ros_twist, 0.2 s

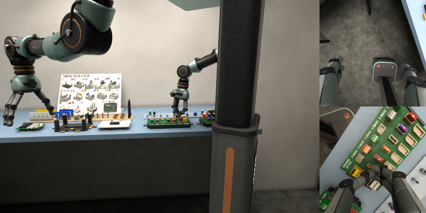R 233 -358 57, 11 5 -99, 95 -28 9, 0, tips 0 -3 143, 12 5 145, -12 5 145. L 545 238 155, 0 0 -100, 0 -100 0, 126, tips 0 75 145, 12 -74 147, -12 -74 147. Base. Camera -186 606 334, 48 -85 -21, -87 -49 -1

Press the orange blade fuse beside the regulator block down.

right_twist: {linear: {x: -0.001, y: -0.002, z: -0.002}, angular: {x: 0.00, y: 0.00, z: 0.00}}
right_gripper: {position: 0.000}
right_thumb: {thumb_x: 0.000, thumb_y: 0.000, thumb_z: 0.000}
right_index: {index_x: 0.000, index_y: 0.000, index_z: 0.000}
right_middle: {middle_x: 0.000, middle_y: 0.000, middle_z: 0.000}
left_twist: {linear: {x: 0.000, y: 0.000, z: 0.000}, angular: {x: 0.00, y: 0.00, z: 0.00}}
left_gripper: {position: 0.126}
left_thumb: {thumb_x: 0.000, thumb_y: 0.000, thumb_z: 0.000}
left_index: {index_x: 0.000, index_y: 0.000, index_z: 0.000}
left_middle: {middle_x: 0.000, middle_y: 0.000, middle_z: 0.000}
cmd_vel: {linear: {x: 0.000, y: 0.000}, angular: {z: 0.00}}
